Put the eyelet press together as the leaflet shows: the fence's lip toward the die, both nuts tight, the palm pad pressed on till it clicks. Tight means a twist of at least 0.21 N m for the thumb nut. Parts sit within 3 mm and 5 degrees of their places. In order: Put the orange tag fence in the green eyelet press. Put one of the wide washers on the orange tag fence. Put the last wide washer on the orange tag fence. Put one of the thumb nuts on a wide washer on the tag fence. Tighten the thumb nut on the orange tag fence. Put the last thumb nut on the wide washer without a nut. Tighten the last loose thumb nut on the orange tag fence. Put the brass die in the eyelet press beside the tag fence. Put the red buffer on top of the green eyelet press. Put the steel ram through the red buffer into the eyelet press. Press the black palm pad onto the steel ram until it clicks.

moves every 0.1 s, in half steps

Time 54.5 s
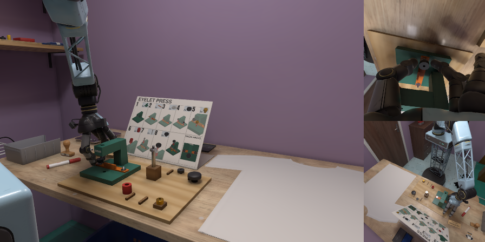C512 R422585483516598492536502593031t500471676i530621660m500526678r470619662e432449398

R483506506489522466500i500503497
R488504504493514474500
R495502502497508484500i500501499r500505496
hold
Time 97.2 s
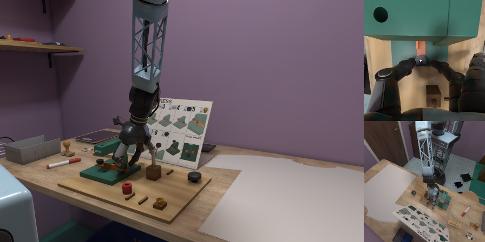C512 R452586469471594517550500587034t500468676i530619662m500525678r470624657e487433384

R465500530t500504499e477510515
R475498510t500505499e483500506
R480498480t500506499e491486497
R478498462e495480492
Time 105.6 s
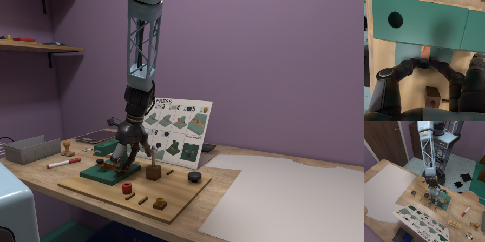C512 R451586467474596512539499592031t500472676i530619662m500526678r470624657e484433385

R499498502498490495500
hold
R501500498
hold
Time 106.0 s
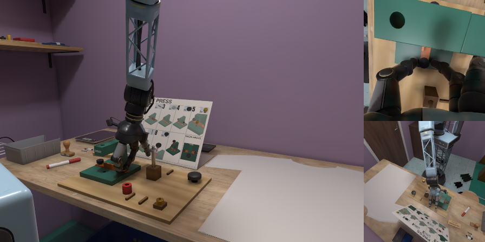C512 R451586468475596511536499593031t500472676i530619662m500526678r470624657e482433386

hold
hold
Rt500503500m500497500
R498500499t500505500m500496500
Rm500496500
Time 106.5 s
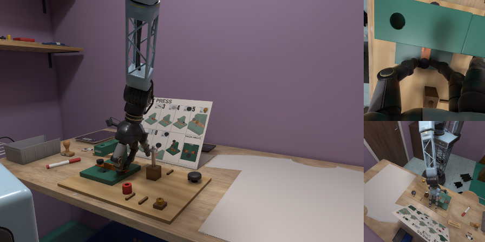C512 R451586468475596511536499593026t500474676i530619662m500524678r470624657e482433386

Rt500505500m500496500
Rt500504499i500505495m500493498r500500501
Rt500513495i500502498m500479492r500495504
Rt500522491i500499501m500466484r500493506
Rt500524489i500495504m500463481r500493506
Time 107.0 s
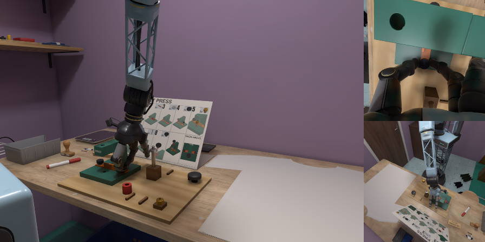C512 R451586468475596511537499593021t500477675i530617664m500521677r470620661e482433386

Rt500525489i500494504m500463481r500492506
Ri500494505m500463482r500492506
Ri500494504r500492506
Ri500492505r500492505
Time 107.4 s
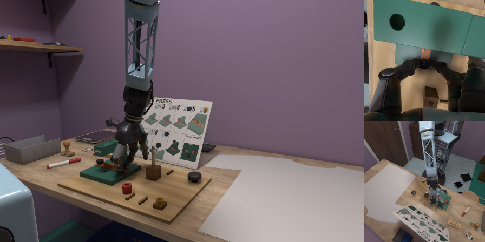C512 R451586468475596511537499593020t500477675i530609669m500521677r470611668e482433386

Rr500492505
Ri500495503r500492505
Ri500496502r500492505
hold
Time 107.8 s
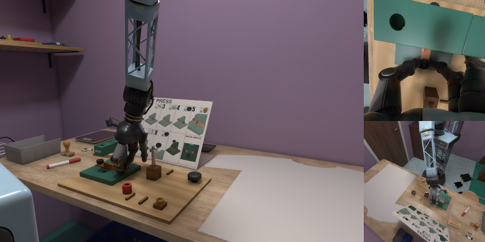C512 R451586468475596511537499593020t500477675i530602673m500521677r470601674e482433386

Ri500497502
Ri500497501
hold
hold
R501498498499508502500i500497501
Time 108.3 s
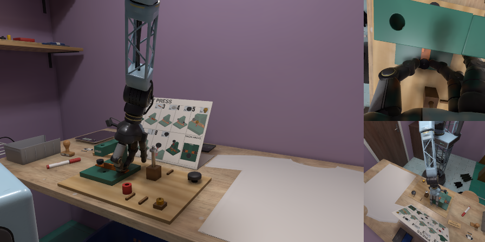C512 R451586468475596511537499593020t500477675i530598675m500521677r470599675e482433386

R501498496499516502500i500496502
R501498496500524500500
R501498498500530500500
R501498498500532500500
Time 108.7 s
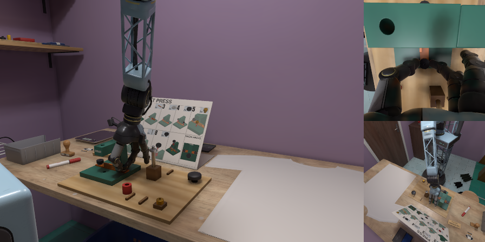C512 R451586467477596515554500584019t500478675i530595676m500521677r470599675e479430386

R501498498500532500500
R499498497500532500500
R499498497500534500500
R499498497500534500500
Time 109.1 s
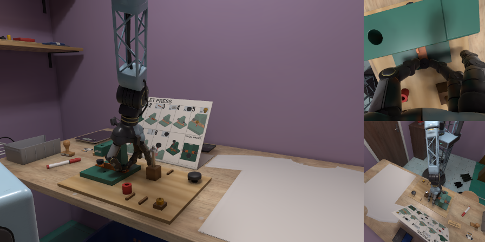C512 R451586467481596521572500569019t500478675i530595677m500520677r470599675e474427385

R499498497498532499500
R501498498498528499500
R501498498500522500500
hold
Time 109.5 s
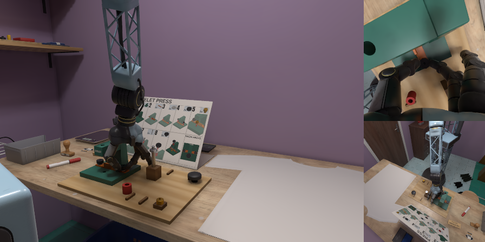C512 R451586467485596524583500555019t500478675i530595677m500520677r470599675e467425386

R501498498500506500500
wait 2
Rt500518493m500472487
R500500500t500506498m500490497
Rt500499500m500500501
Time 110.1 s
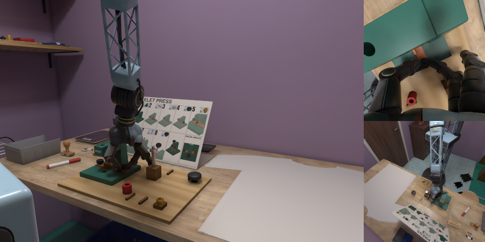C512 R451586467485596524584500554020t500478675i530595677m500521677r470599675e466425386

Rm500501500
Rt500499500
R500500500500500500500m500500499
R500488500t500498500m500502500
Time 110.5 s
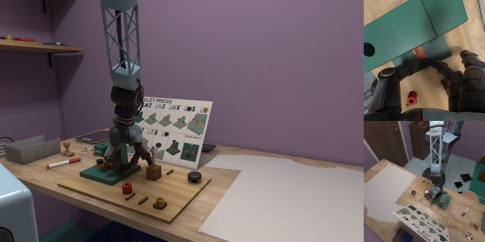C512 R451586467485596524584500554024t500475675i530595677m500523678r470599675e466425386

R500474500t500493500i500510495m500507500r500508495
R503452499t500487500i500517491m500511500r500515491
R505432498t500489500i500523486r500516490
R517414489t500493500i500519487r500514490
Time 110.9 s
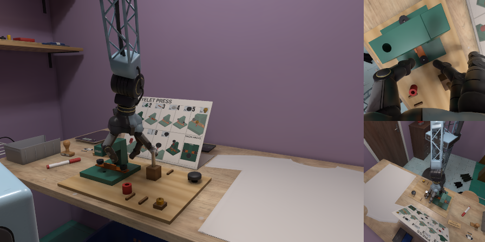C512 R451575467485596524584499554045t500465675i530614666m500533678r470614666e465418382

R529410473501504498500t500498500r500509492
R544434446506522496500i500507494r500509493
R553470422513540494500i500504496r500507494
R557502404517550494500i500503497
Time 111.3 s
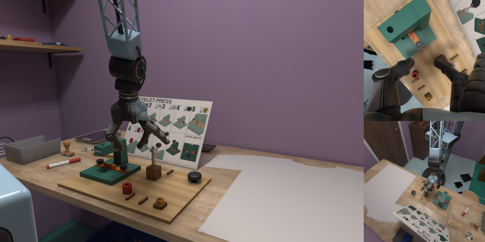C512 R461564454494594533593494536047t500464675i530623659m500534678r470623658e464403370

R560518396522552493500
R560530392523552496500
R555536392524550498500
R554542396526546499500e564522505
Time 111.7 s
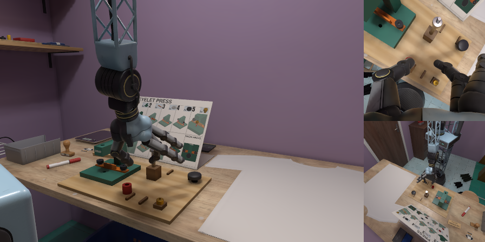C512 R473570432511587548599489498047t500464675i530624657m500534678r470624657e469399365

R550544401528542500500e573542517
R545546408527538502500e580560526
R542546417526534503500e580572532
R533542433524528505500
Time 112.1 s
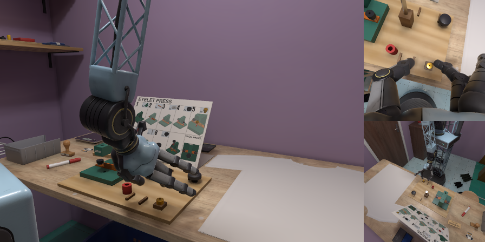C512 R483579414523577559595494470047t500464675i530624657m500534678r470624657e485410369

R525536452520524503500
R517526472516516504500
R509518488510510502500
R503510497506506500500
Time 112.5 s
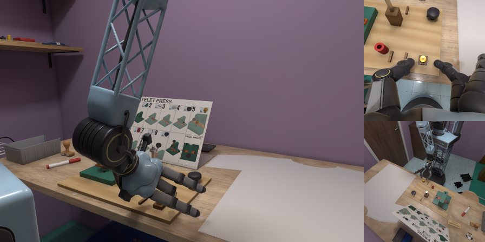C512 R486583409529572563591500459047t500464675i530624657m500534678r470624657e495421373

hold
hold
R502500501
hold
hold
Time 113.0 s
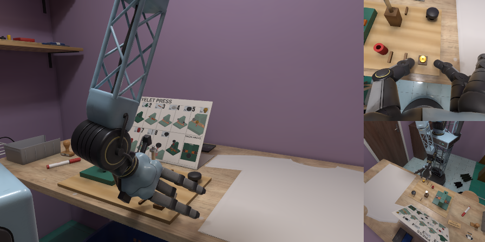C512 R486584409529571564591500459047t500464675i530624657m500534678r470624657e495423374

hold
R499502502
hold
hold
hold
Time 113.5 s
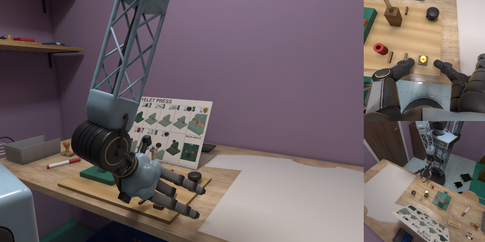C512 R486584409529571564591500459047t500464675i530624657m500534678r470624657e495423375

R501504503m500499500
R503512510t500504500m500496500
R504522517m500495500
R506528519498498499500t500504500
